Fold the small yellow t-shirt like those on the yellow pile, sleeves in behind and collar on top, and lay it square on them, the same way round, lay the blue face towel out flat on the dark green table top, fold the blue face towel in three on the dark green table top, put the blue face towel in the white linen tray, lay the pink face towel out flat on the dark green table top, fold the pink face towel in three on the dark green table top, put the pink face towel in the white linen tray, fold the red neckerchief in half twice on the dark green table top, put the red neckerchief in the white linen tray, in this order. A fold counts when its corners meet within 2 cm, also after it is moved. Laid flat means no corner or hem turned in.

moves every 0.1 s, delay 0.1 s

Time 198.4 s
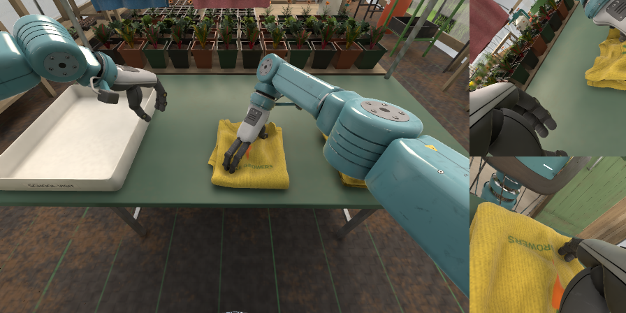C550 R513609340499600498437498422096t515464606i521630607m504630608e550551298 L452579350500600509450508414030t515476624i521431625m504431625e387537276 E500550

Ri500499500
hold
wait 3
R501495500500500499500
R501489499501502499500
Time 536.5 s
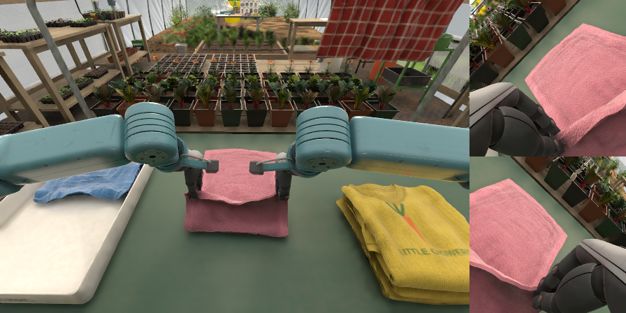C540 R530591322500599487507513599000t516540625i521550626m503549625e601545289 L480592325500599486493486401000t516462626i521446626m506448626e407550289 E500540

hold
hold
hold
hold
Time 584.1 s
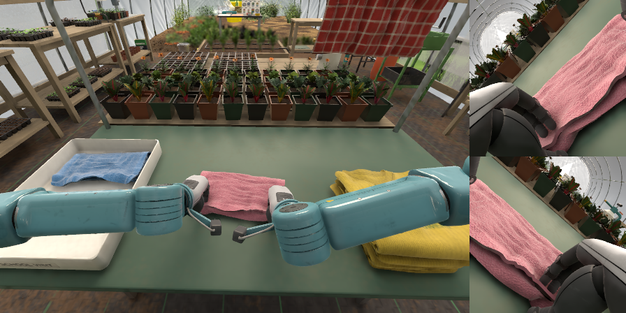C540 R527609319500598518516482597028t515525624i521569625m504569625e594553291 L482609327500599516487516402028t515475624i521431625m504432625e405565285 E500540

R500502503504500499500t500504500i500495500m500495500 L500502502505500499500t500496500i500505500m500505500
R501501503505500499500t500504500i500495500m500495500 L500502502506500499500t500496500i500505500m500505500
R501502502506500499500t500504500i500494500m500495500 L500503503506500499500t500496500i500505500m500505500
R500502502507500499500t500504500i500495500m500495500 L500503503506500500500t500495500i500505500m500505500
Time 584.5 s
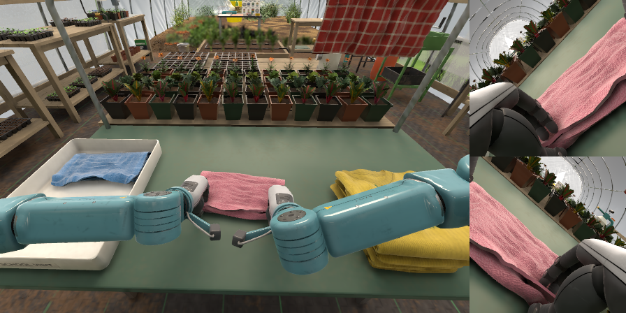C540 R527609321502597526516474595019t515529624i521563626m504563625e594554292 L482609328502597524488524404020t515472624i521437625m504437625e405566284 E500540

R500502503508500499500t500505500i500494500m500495500 L500502502507500500500t500495500i500505500m500505500
R500502503508500499500t500506500i500493500m500495500 L501502502508500499500t499495500i500506500m500506500
R501502502506500499500t500506500i500493500m500495500 L500502502507500499500t499495500i500506500m500506500
R501502501503500499500t500502499i500492499m500494500 Lt499494500i500506500m500506500
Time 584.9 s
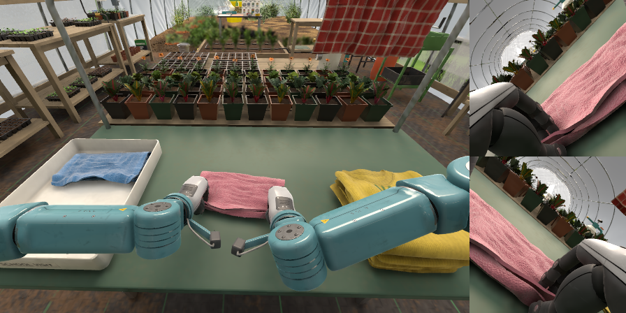C540 R527609322503593537515463592012t515531625i521558627m504559626e592556292 L482609330502594534488534407010t516468625i521442626m504442626e404569283 E500540

Ri500490498m500493499 Lt499493499i500507499m500507499
Ri500495499m500493499 Lt499496499i500508498m501508498
Rt500506499i499495498m500497498 L500503501t499497499i500508498m501504498
R500502500t501518495i498488495m500494496 Lt500489497m501506497
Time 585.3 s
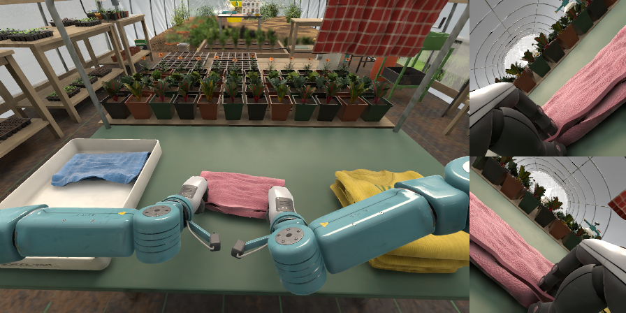C540 R527609322503592538515462591011t515529625i522554627m504555627e592556292 L482609330503593536488536408006t516467626i521447626m504445627e404569283 E500540

Rt502530490i498481492m501490495 L500502500t501476492i498514494m501509495
Rt504537484i498478488m501488493 Lt503465485i498520489m501513493
Rm501489494 Lt503463483i498522488m501514493
Ri499478488m501489494
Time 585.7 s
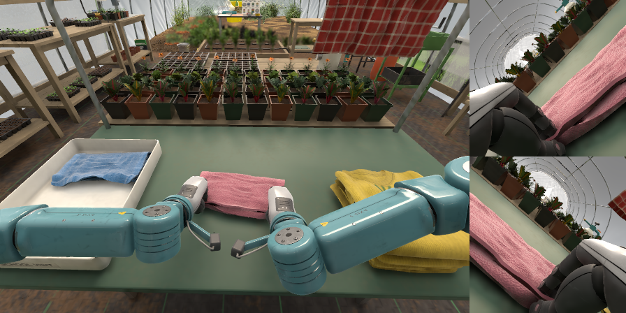C540 R527608322503592538515462591005t515532625i520551626m504553625e591556292 L482609330503593536488536407003t516465625i520447626m505446626e404569283 E500540

hold
Li498523489
hold
R500500501 L501499501
R500494502 L501493501
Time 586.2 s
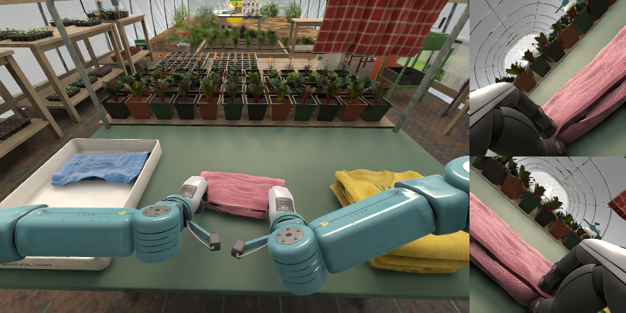C540 R527608322504592538515462591005t516533624i522552626m506554625e592556292 L482609330502593536488536407002t517464625i521447626m508447626e404569283 E500540

R501487504500499501500 L501486503501501501500
R501480506500499502500i497476488 L501479506501502502500
R502477508499500502500 L501475508501502502500
R501475511499500502500e508482499 L502475510
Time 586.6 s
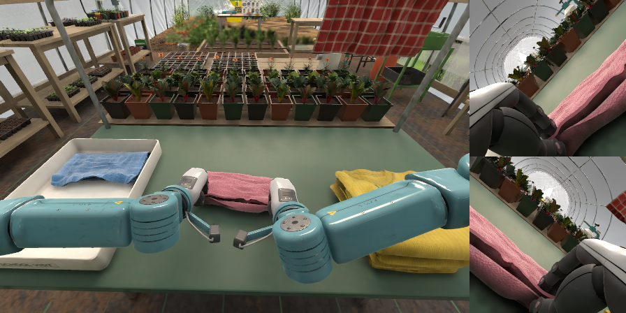C540 R527602324502593538515463591004t516533624i521552626m506553625e593553292 L482602331501593537486536408002t517464625i521447626m508447626e404567284 E500540

R502476512e507480499 L502476512500501501500
R503477514499499501500t503534485 L502477514499500501500
R502479516 L502478515e504483507
R502479517499500500500 L502479516498500500500
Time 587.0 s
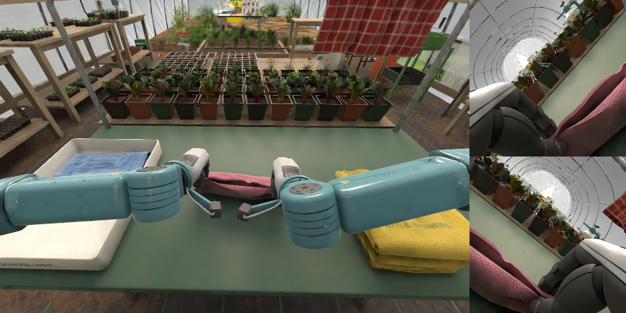C540 R528592329500593536515465592004t516533624i521552626m506553625e597546291 L483592337500593536485536408002t517464625i521447626m508447626e406561286 E500540

R502479517498500499500m499489495 L502479516
R503479517498499499500i497475488 L502479515498499499500
R502479517498498500500 L502479515
R502479517498498500500m501489494 L501479515498498500500
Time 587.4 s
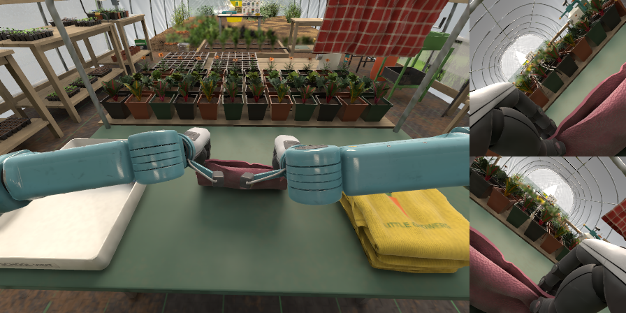C540 R529583337500594533514467593004t516533625i521552626m504552625e598540290 L484583343501594533486533407002t517464625i521448626m508447626e408555289 E500540

R501479516498498499500t503535484m501489494 L501479513497498499500
R501478515498498499500e499485499 L501478511497498499500
R500476512497497499500e501484498 L499476507498497499500
R499474508497495499500e502485497 L498475502497495499500
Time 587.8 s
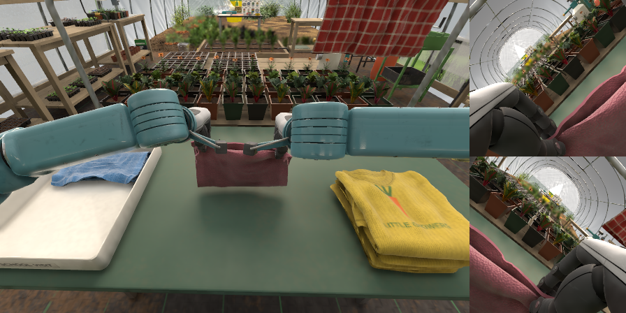C540 R530574343501595530511470595004t516533625i522551626m505552625e599535290 L484573348501596530489529405002t517465625i521448626m508447626e411549291 E500540

R498475505497494499500e501486497 L497475498497494499500
R497477503497494499500t503536484 L496477495497494498500
R496482502498495499500 L495482493498495499500
R496487501498497499500 L496487494498497499500e500489500
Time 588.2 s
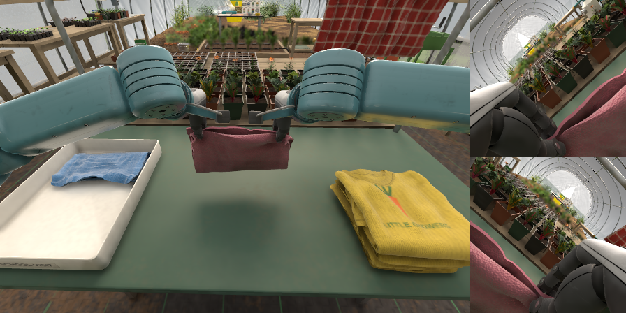C540 R529563345500597525503475597004t516533625i522551626m505552625e599529289 L483563347501597525497525403002t516465625i521448626m508447626e413544293 E500540

R498492501499498499500i497475488 L498493496
R499497500 L499497498499499500500
hold
Ri497476488
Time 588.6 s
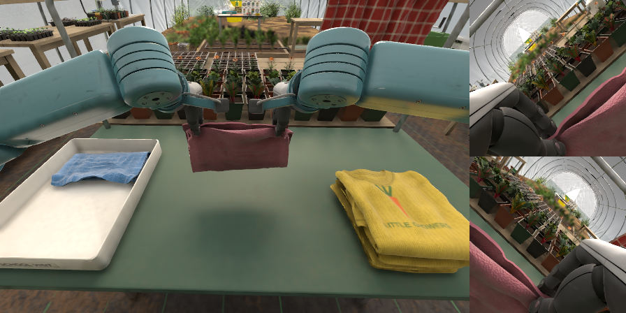C540 R528560345500597524500476597003t516533625i521551626m505552625e598527288 L482561345500597524500524403002t516465625i521448626m508447626e413540293 E500540

hold
hold
hold
hold
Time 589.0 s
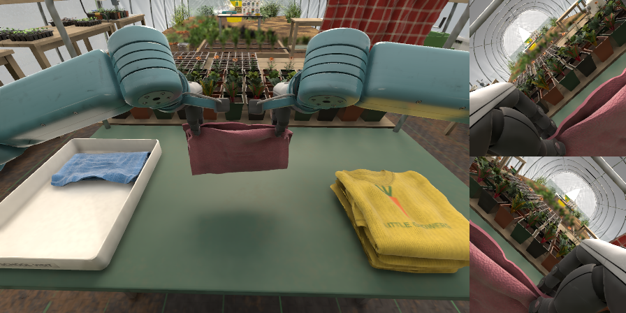C540 R528561345500597524500476597003t516533625i522551626m505552625e598527288 L482561345500597524500524403002t516465625i521448626m508447626e413540293 E500540

hold
hold
hold
hold
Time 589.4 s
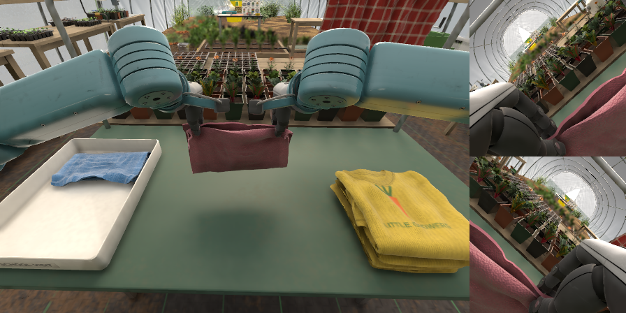C540 R528561345500597524500476597003t516533625i522551626m505552625e598527288 L482561345500597524500524403002t516465625i521448626m508447626e413540293 E500540

hold
hold
hold
hold
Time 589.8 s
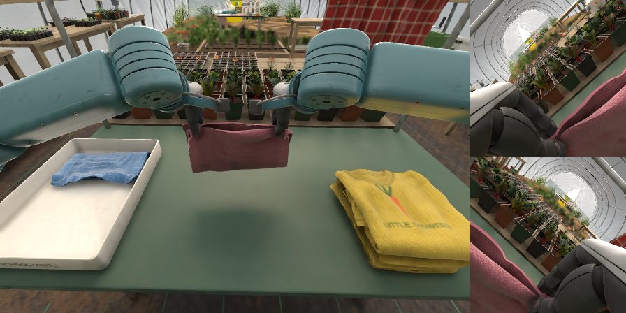C540 R528561345500597524500476597003t516533625i522551626m505552625e598527288 L482561345500597524500524403002t516465625i521448626m508447626e413540293 E500540

hold
hold
hold
hold
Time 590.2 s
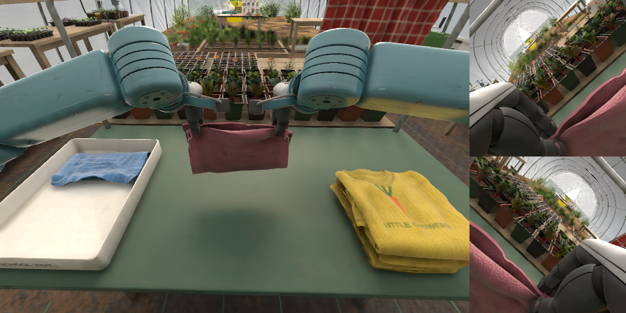C540 R528561345500597524500476597003t516533625i522551626m505552625e598527288 L482561345500597524500524403002t516465625i521448626m508447626e413540293 E500540

hold
hold
hold
hold
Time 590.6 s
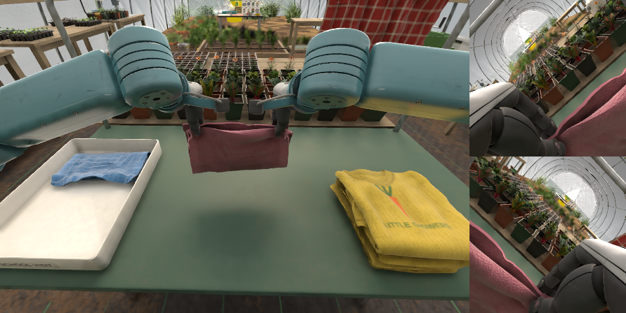C540 R528561345500597524500476597004t516533625i522551626m505552625e598527288 L482561345500597524500524403002t516465625i521448626m508447626e413540293 E500540

hold
hold
hold
hold
hold
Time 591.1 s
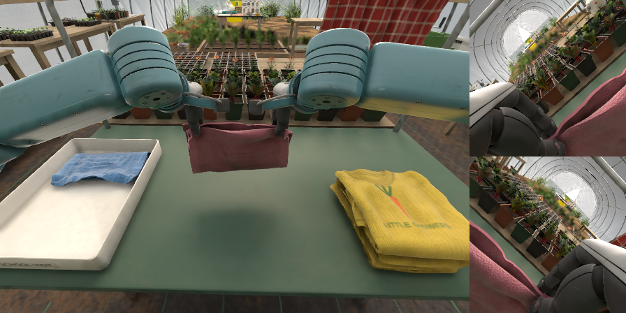C540 R528561345500597524500476597004t516533625i522551626m505552625e598527288 L482561345500597524500524403002t516465625i521448626m508447626e413540293 E500540

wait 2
B500502500
B500508500
B499517500
B498526500
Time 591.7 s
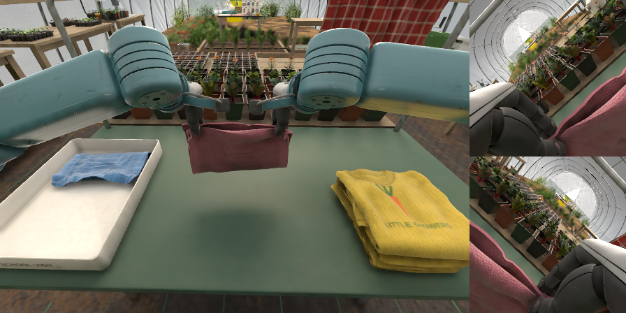C540 R528561345500597524500476597004t516533625i522551626m505552625e598527288 L482561345500597524500524403002t516465625i521448626m508447626e413540293 E500540

B498535499
B498543499
B498550499
B497556499
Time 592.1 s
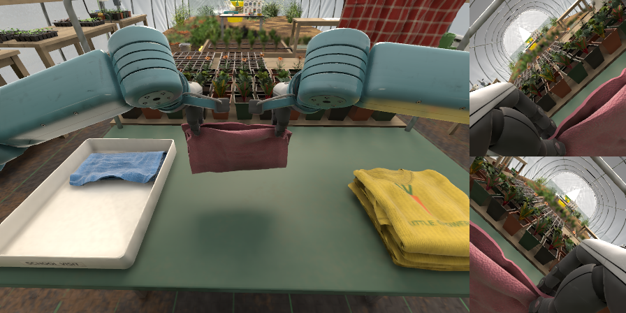C540 R528561345500597524500476597004t516533625i522551626m505552625e598527288 L482561345500597524500524403002t516465625i521448626m508447626e413540293 E500540

B497561499
B496565499
B496567499
B497567499
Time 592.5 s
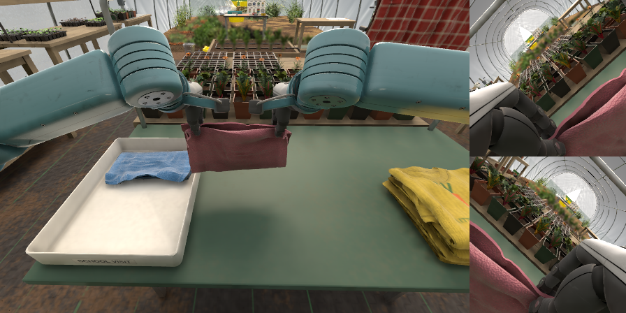C540 R528561345500597524500476597004t516533625i522551626m505552625e598527288 L482561345500597524500524403002t516465625i521448626m508447626e413540293 E500540

B497566499
B497565499
B496562499
B497558499
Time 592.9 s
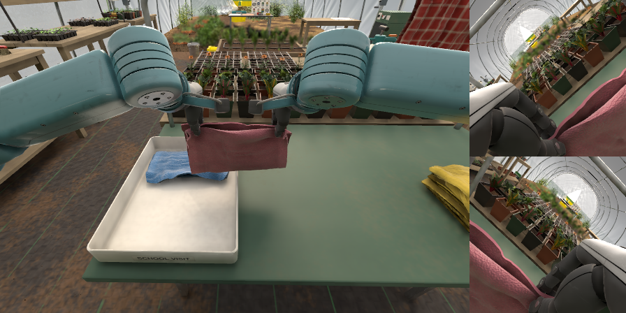C540 R528561345500597524500476597004t516533625i522551626m505552625e598527288 L482561345500597524500524403002t516465625i521448626m508447626e413540293 E500540

B497552499
B498545499
B498538499
B498530499
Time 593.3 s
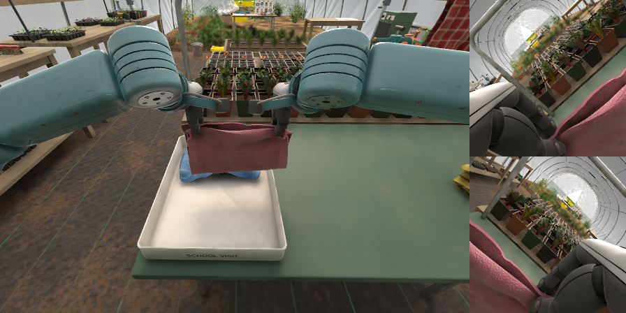C540 R528561345500597524500476597004t516533625i522551626m505552625e599527288 L482561345501597524500524403002t516465625i521448626m508447626e413540293 E500540

B499521500
B500512500
hold
hold
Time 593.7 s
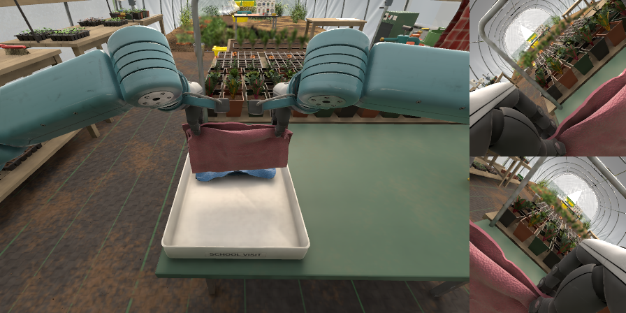C540 R528561345500597524500476597004t516533625i522551626m505552625e599527289 L482561345501597524500524403002t516465625i521448626m508447626e413540293 E500540

hold
hold
hold
hold
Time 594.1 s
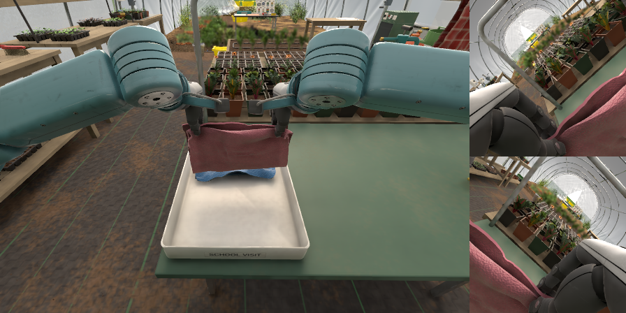C540 R528561345500597524500476597004t516533625i522551626m505552625e598527288 L482561345500597524500524403002t516465625i521448626m508447626e413540293 E500540

hold
hold
hold
hold
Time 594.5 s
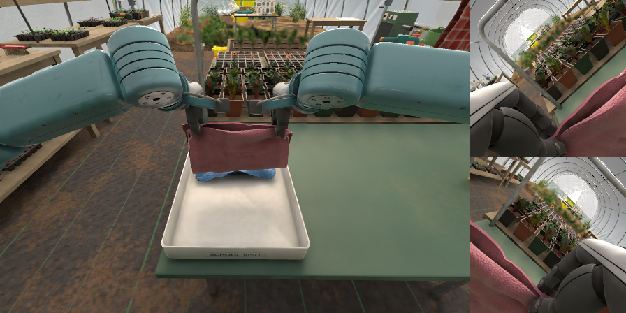C540 R528561345500597524500476597004t516533625i522551626m505552625e598527288 L482561345500597524500524403002t516465625i521448626m508447626e413540293 E500540

hold
hold
hold
hold
hold
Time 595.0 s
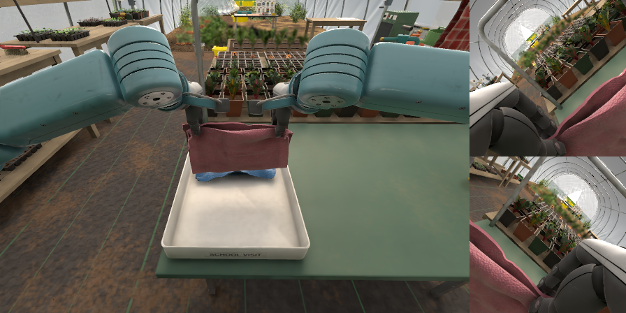C540 R528561345500597524500476597004t516533625i522551626m505552625e598527288 L482561345500597524500524403002t516465625i521448626m508447626e413540293 E500540

hold
R498504501 L498505500
R495510502 L495510501
R493516503 L492516502500499500500
R492519503500499500500 L492519501
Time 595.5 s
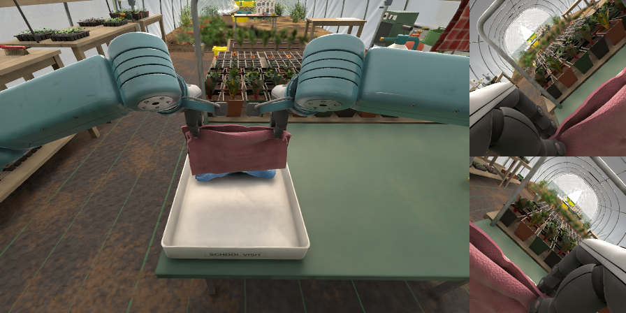C540 R527563346500597524500476597004t516533625i522551626m505552625e597528289 L481563346500597524500524403002t516465625i521448626m508447626e412542292 E500540

R495521502 L495521501501499500500
R498522501 L498522500
R499523500501500500500 L499523500501500500500
R500522499502500500500e500509501 L500522499
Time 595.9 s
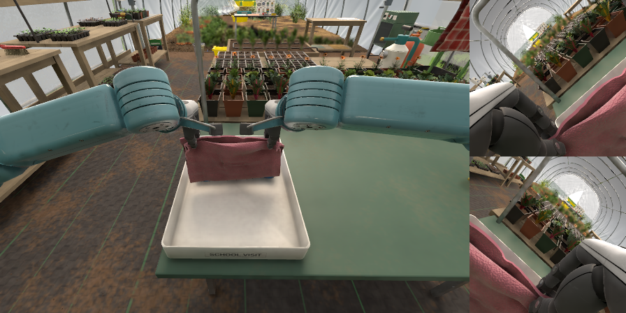C540 R525571347500597524499476597004t516533625i522551626m505552625e596533291 L479571346500597524501524403002t516465625i521448626m508447626e410547291 E500540

R500520495 L500521495502500500500
R500518490502500500500 L500518491
R500515485502500500500 L500515486502500500500e494506496
R501512482 L500512482
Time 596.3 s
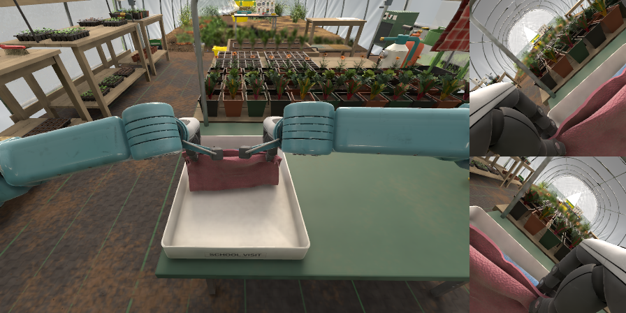C540 R524580345500596527499473596004t516533625i522551626m505552625e597537291 L479580344500596527501527404002t516465625i521448626m508447626e408552290 E500540

R501512481501500500500 L500511480501500500500
R500513481 L500513480
R500513481501500500500 L500514481501500500500
R500514482 L501514482
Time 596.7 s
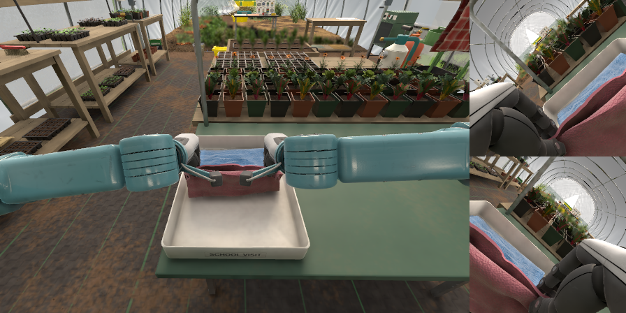C540 R525586337500596528499472596003t516533625i522551626m505552625e598540290 L479586336500596528501528404002t516465625i521448626m508447626e406555288 E500540

R500514483501500500500e500506500 L501514483
R500515483e500506500 L500515483
R500516483e499508501 L500516483501500500500
R500517483501500499500m500488494 L500517484
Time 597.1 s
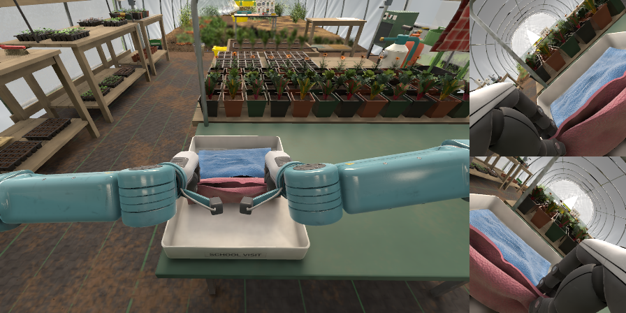C540 R525592329500595530499470595003t516533625i522551626m505552625e598544290 L479592329500596529501529404002t516465625i521448626m508447626e406559287 E500540

R500517485 L500517485
R500517486 L500517486e501508497
R500517487 L500516487501500501500e501507497
R501516489 L500516489e501508497
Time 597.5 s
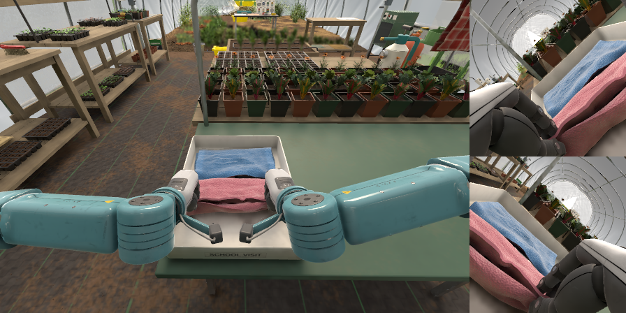C540 R525599322500595531499469595003t516533625i522551626m504552625e597548291 L479599322500595530501530405002t516465625i521448626m508447626e405564285 E500540

R500513491 L500513492500500500500
R500509494 L500509494
R500504497 L500504497
hold
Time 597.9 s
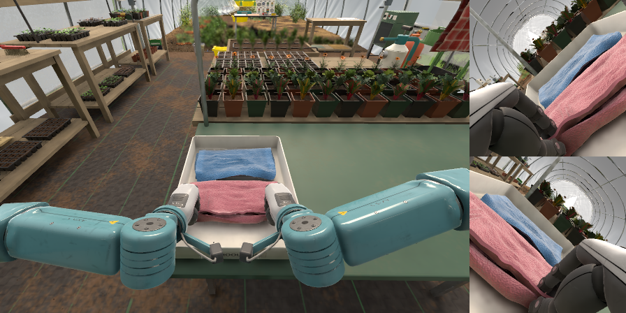C540 R525605319500595531499469595003t516533625i522551626m504552625e596552291 L479605318500595531501531405002t516465625i521448626m508447626e406567284 E500540

hold
hold
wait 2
R500501499500499501500t502533486i497478490m500491495 L500501499499500500500t502468485i498520490m497511494
R500502498498499501500t501520493i499494497m500499497 L500502498497500500500t501482493i499508496m497504497
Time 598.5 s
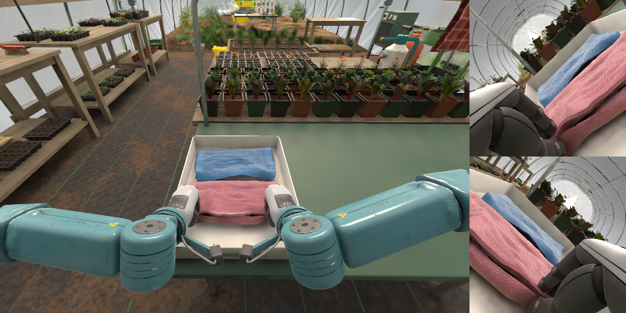C540 R525605318500595531499469595003t516533625i522551626m504552625e596553291 L479605318500595531501531405002t516465625i521448626m508447626e406567284 E500540

R500501497494500500500t499504498i499507499m500508499 L501501498494500500500t499499498i500494499m498494499
R500500498490500500500t499498499i500512499m501511500 L500500499490500500500t499505499i500489499m499490499
R500499499488500500500t499496500i499512499m500510501 L500499499487500500500t499506499i500490499m499490499
R501498498487500500500i500509499m500508501 L500498498486500500500t499506500i500492500m498492500
